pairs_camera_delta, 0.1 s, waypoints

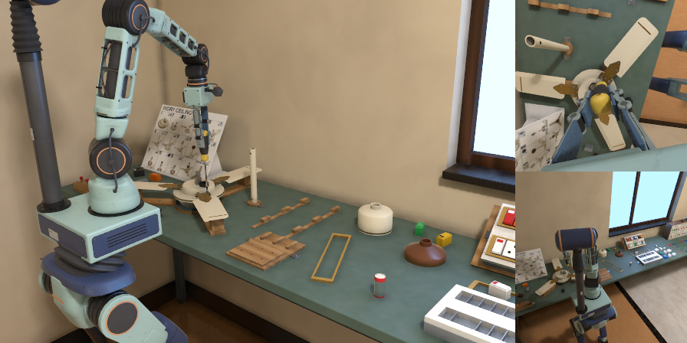R -181 -106 1696, 6 95 32, -33 32 -89, 31. Base. Camera 689, -3 -95 -31

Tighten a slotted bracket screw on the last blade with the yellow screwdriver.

rotation rx=-1.0 ry=-26.4 rz=-8.5 grip=-9 | base forward=+0 left=+0 turn_left=+0.0
